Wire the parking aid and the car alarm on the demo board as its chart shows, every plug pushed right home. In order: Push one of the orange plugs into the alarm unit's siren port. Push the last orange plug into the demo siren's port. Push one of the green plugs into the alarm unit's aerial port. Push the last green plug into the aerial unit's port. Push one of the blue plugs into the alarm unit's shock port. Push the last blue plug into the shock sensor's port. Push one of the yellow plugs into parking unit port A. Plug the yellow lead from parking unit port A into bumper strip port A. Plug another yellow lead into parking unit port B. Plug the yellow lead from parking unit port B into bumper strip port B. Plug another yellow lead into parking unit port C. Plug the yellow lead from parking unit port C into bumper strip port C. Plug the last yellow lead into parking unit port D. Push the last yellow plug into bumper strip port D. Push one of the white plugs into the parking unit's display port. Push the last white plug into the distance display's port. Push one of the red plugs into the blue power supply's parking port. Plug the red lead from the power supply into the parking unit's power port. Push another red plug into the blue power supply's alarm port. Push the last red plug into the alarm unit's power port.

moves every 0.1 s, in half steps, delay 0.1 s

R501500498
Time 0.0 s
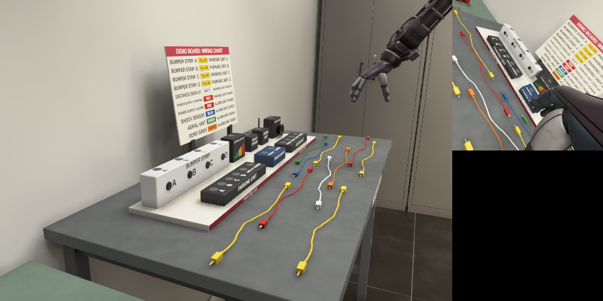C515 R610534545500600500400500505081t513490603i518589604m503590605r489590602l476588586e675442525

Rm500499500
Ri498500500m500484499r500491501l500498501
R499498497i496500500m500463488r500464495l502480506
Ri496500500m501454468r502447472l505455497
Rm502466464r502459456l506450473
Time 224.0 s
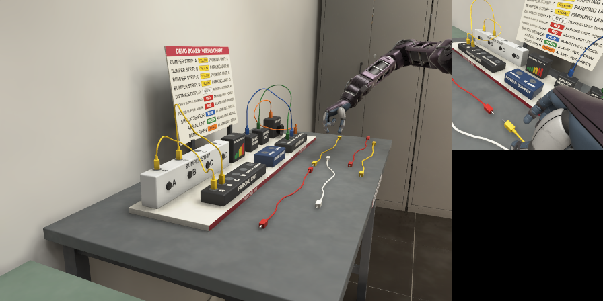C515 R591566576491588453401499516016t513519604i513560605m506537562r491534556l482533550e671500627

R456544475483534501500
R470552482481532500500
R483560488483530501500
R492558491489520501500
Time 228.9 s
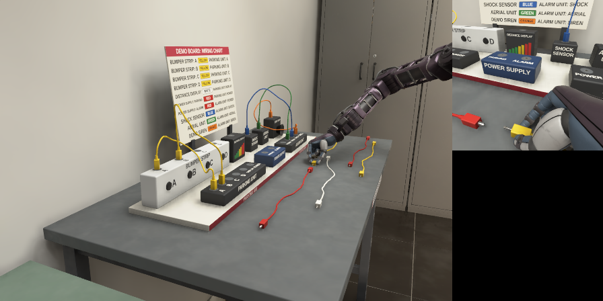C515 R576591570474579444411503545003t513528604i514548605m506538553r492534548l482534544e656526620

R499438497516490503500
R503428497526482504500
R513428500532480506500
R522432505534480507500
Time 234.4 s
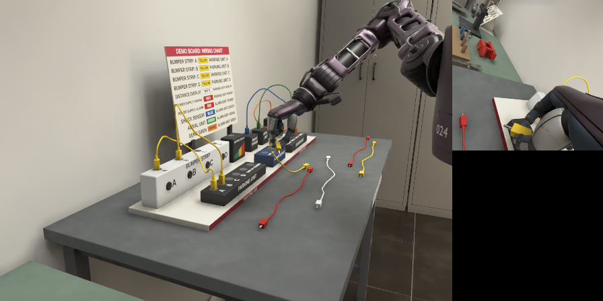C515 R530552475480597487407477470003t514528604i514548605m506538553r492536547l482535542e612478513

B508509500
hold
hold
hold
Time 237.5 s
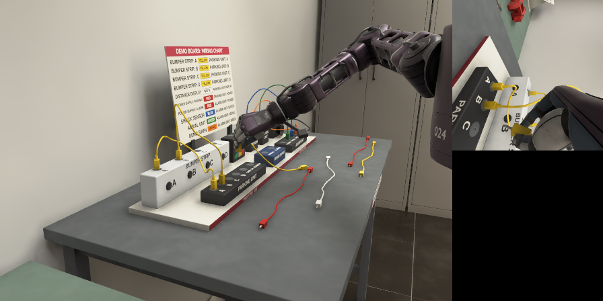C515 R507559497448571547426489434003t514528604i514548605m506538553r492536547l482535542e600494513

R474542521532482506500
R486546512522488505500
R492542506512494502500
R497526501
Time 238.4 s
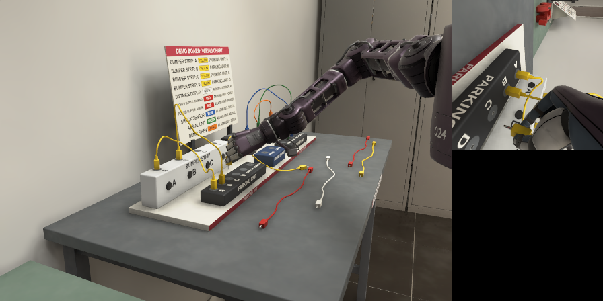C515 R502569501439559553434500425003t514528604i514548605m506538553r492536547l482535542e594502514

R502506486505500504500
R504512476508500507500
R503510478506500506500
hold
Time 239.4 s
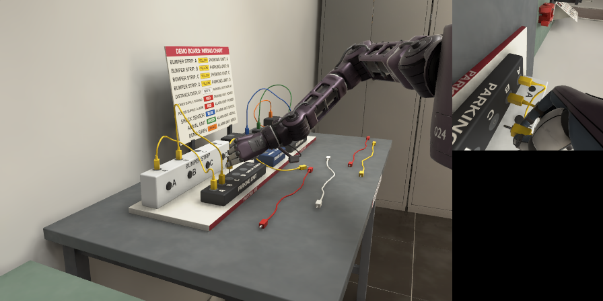C515 R503571498437555555434501425003t514528604i514548605m506538553r492536547l482535542e592504514

R501506498
R499506497499500502500
R499506497
R501508498
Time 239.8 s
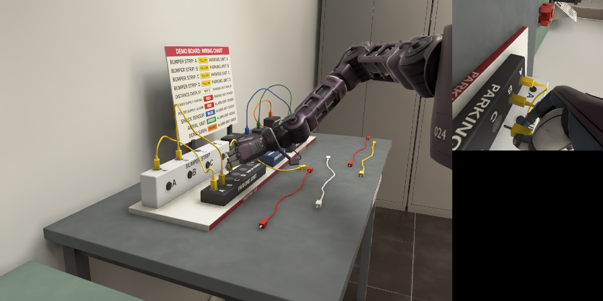C515 R502573498437554555434499425003t514528604i514548605m506538553r492536547l482535542e592505514

R501508498
R501508498
R501508498
R501508498
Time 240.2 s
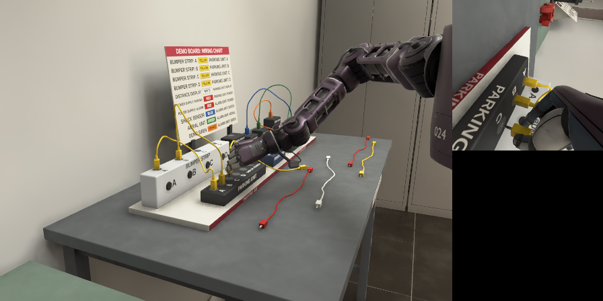C515 R503574498437554555434499425003t514528604i514548605m506538553r492536547l482535542e591506514

R499508497
R499506497
R501504498
hold
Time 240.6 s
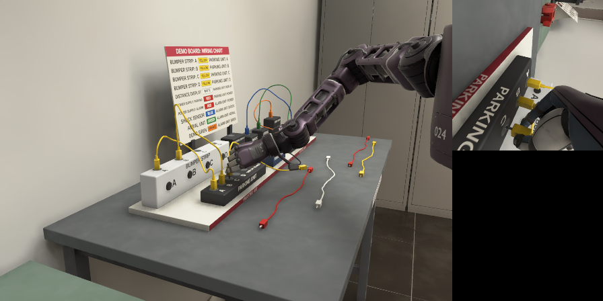C515 R503576498436554555434499425003t513528604i514548605m506538553r492536547l482535542e590507513

hold
hold
R498500499t502519493i503480492m500499501l500500501
R499500502t504529486i506471484r499500501
R499502502t504531484i506469481
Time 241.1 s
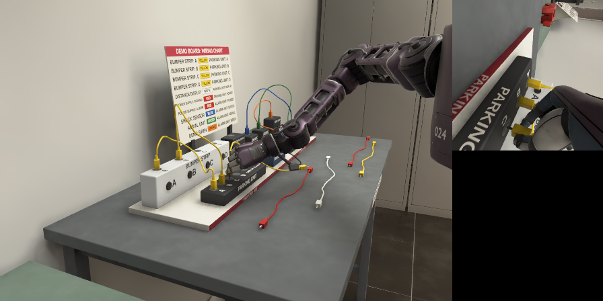C515 R503576498437554555434499425002t513528604i514549605m506538553r492536547l482535543e590507513

R501506504i506469481
R501508504m500500499r500500499
R503510505l501500499
R501510503
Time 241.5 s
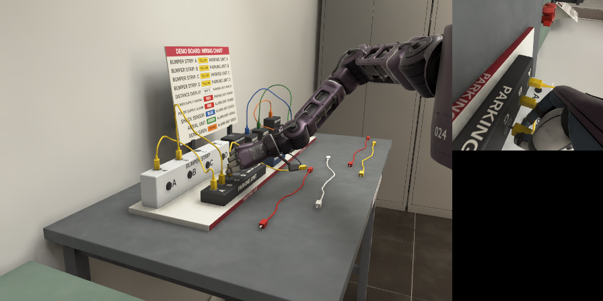C515 R503577499436554555434499425001t513529604i513548605m506537553r491536548l481535543e590507513

R501514503
R501518503
R501518504
R501520504
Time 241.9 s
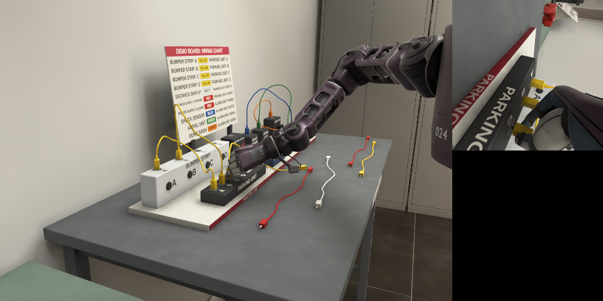C515 R503578499436554555434499424000t512530603i513549606m506537553r491536547l482535543e590507513

R501520504
Rt505528486
R501516504
hold
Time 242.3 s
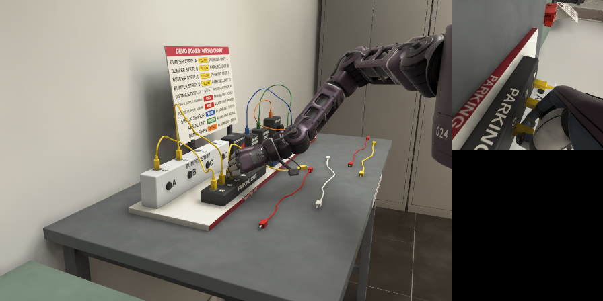C515 R503579499436553555434498425000t511531603i513550606m506537553r491536547l482535543e589508513

hold
R500506500501500498500t505521490i505474487
R499498497500500500500t502508498i502490497
R497498495t500499500i500501500
R497498495t499497500i499503500
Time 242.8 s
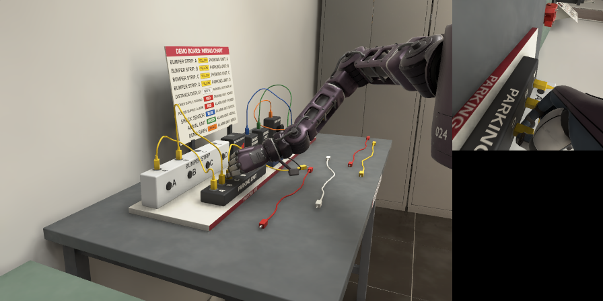C515 R503579499436553555434498425000t511531603i513550606m506537553r491536547l482535543e589508513

Rt499496500i499505500
R500496494t501490500i500509499m500500503r500499504l500499503
R511484487t501490501i500507500m500499504r500499503
R521466480t501495501i500503500m500499507r500498506l500498505
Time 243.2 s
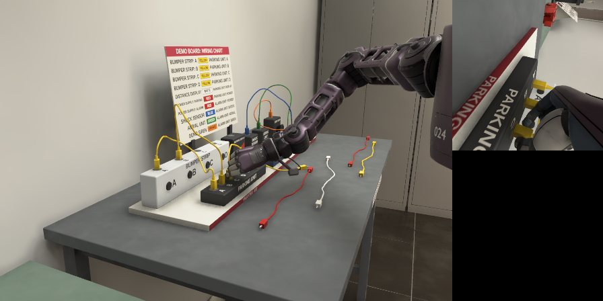C515 R503579498436554555434498425009t511525604i513556606m506537553r491536548l482535543e589508513

R525446475500506500500m500499506r500500503l500499502
R526434477497514501500t501501500m499500505r500500503l500500501
R532442493496524501500m499500502r500500502l501500501
R538458512494534500500m500501501r500499502
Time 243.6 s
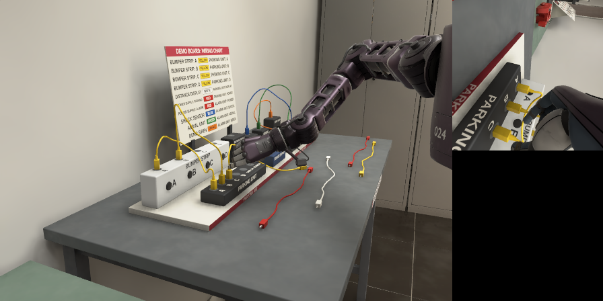C515 R507569494438554557431498428016t512519604i513559606m505536561r491535553l482533547e594502514

R542476526494538500500l500500501
R543486535494538500500r500500501l500500501
R544496540494538500500m500500501l500500501
R544500540494538500500l500500501
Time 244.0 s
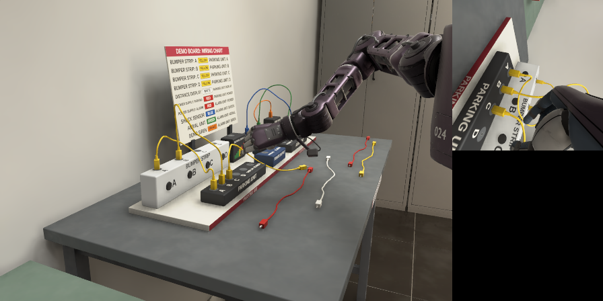C515 R516563499454557568415495447016t513520604i513559606m506537562r492534555l482533548e599497514

R543502541494538500500l500500501
R541504543494538500500
R541506541492538499500e515498499
R541504541492540499500
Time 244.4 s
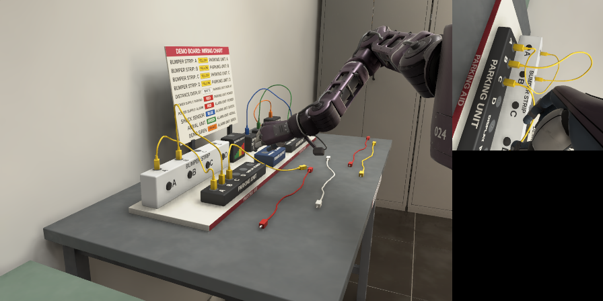C515 R525563508471560574405492469015t513520604i513559606m505536562r492534555l482533550e602495513

R541504543494538500500
R541504543494538498500
R541504543494538498500
R541504543494538500500
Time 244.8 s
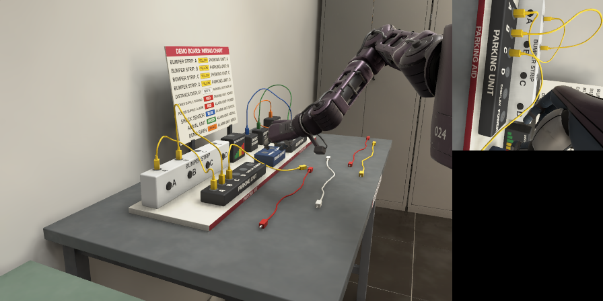C515 R536565518494565576400492500015t513520604i513559606m505536563r492534555l482533550e605494513

R541504543494538500500
R541504543494538500500
R540504545494538500500
R540504545494538500500
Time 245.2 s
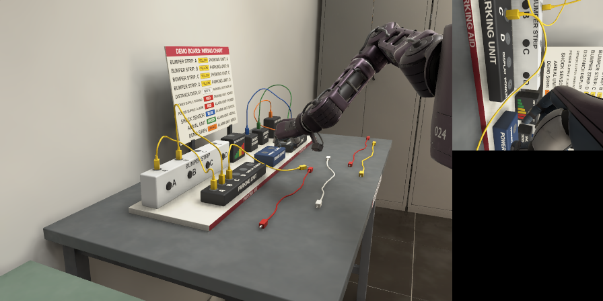C515 R545566527515569571404492527015t513520604i513559606m505536563r492534555l482533550e607492513

R542504545494538500500
R542504545494538498500
R542504545494538498500
R540504545494538500500
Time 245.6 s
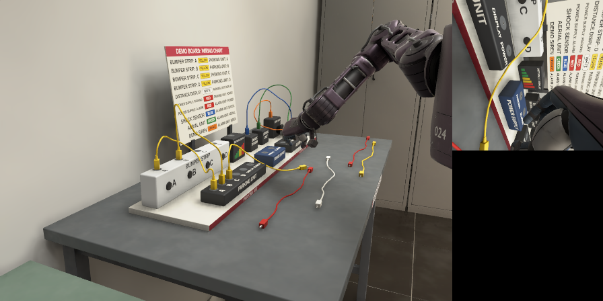C515 R554567537533572561415494552015t513520604i513559606m505536563r492534555l482533550e609491512

R541508543492538499500
R541512543492538499500
R539518542494538500500
R537526542494538500500
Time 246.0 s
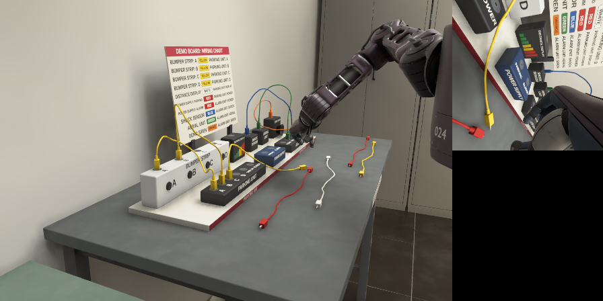C515 R563569545546574548430498571015t513520604i513559606m505536563r492534555l482533550e610491512

R526538530494536500500
R515548520494534500500
R506550508496522499500
R502544501
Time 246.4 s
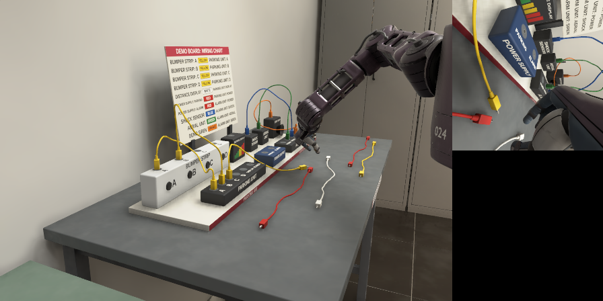C515 R570576552557577530451502587015t513520604i513559606m505536563r492534555l482533550e605495513

R501528496
R499510497502500501500
hold
R499498497
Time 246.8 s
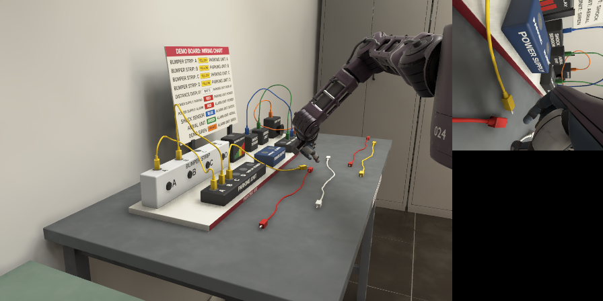C515 R570584553559577525457503590015t513520604i513559606m505536563r492534555l482533550e601499514

hold
R491498503500498500500
R475500513500492500500
R465500518500490500500
R462498519
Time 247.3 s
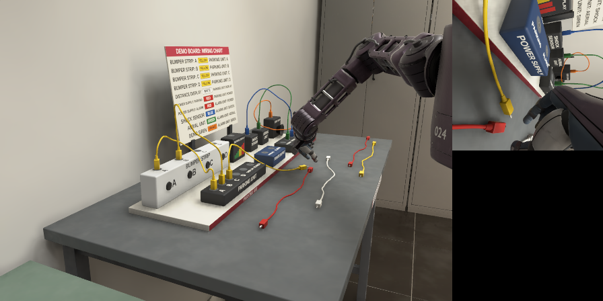C515 R569583553558577526457502590015t513520604i513559606m505536563r492534555l482533550e600499514

R470498515
hold
hold
R499498497
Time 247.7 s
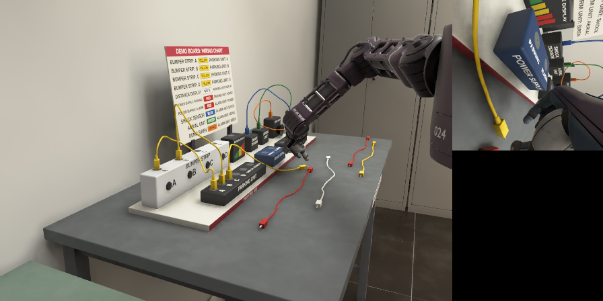C515 R562584557558577528453503588015t513520604i513559606m505536563r492534555l482533550e597502514

hold
R499502497
R498518499
R498536499
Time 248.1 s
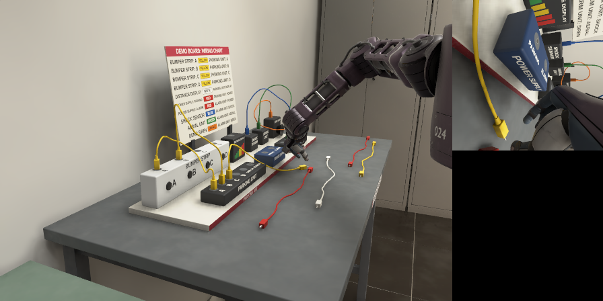C515 R562584557557577528453502588015t513520604i513559606m505536563r492534555l482533550e597502514

R498538499
R499528497
R501514498
R501504498
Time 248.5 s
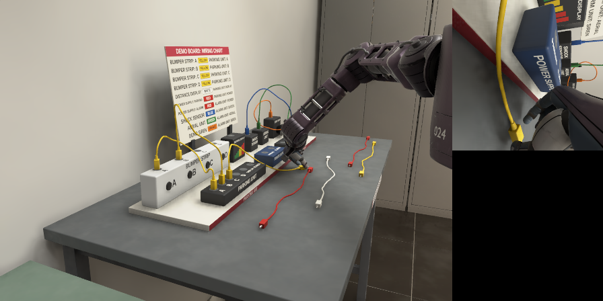C515 R562591558558577528453502588015t513520604i513559606m505536563r492534555l482533550e593505514

hold
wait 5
Rt500504500i500494499
hold
Rt500504500i500494500
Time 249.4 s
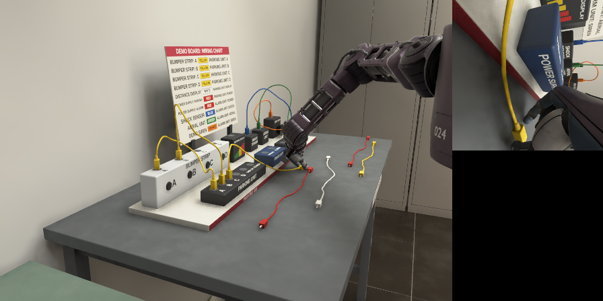C515 R562591558557577528453502588015t513520604i513559606m505536563r492534555l482533550e593506514

Rt500504500i500496500
Ri501496500
Rt500504500i501495500
Rt500504500
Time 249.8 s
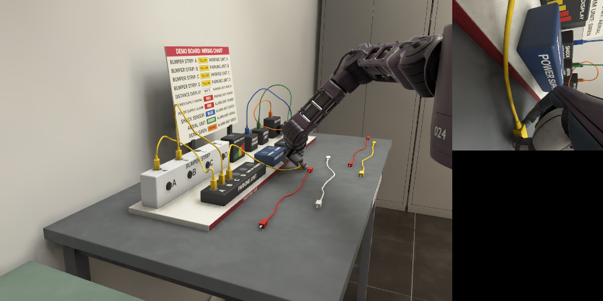C515 R562591558557577528453502588006t513526604i513551605m505536563r492534555l482533550e593506514

Rt500501500i500499500
Rt500504498i500495498m500500499
Rt501509497i501491496m500500497r500500497l501500498
Rt501512496i502489496
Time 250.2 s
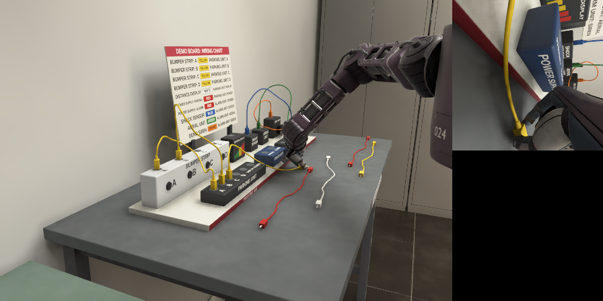C515 R562591558557577528453502588004t513527604i513549605m505537562r492534555l482533550e593506514

Rm500500497
Rm500500497r500500498l501500498
Rr500500498
Rm500500497r500500498l500500498
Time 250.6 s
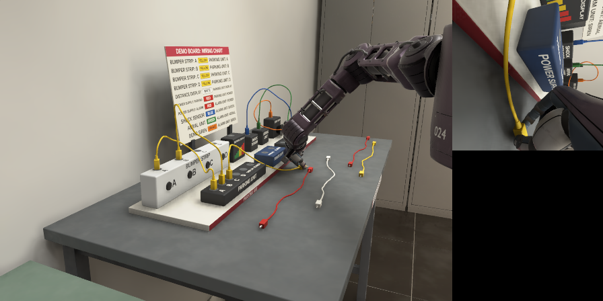C515 R562591558557577528453502588002t513528604i514549605m506537558r492534552l483533547e593506514

hold
Rm500500497r500500498l500500498
R498494499
R500476500
R501452498498500506500m500501498r500501498l500501499
